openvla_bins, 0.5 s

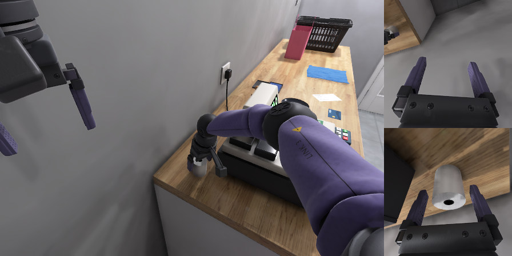R 26 114 633, -10 67 73, -83 35 -44, 68. L -160 2 215, 0 79 61, -83 34 -45, 68. Camera 525, 0 -79 -62

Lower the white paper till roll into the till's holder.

128 128 128 128 128 128 161 128 128 128 128 128 128 255
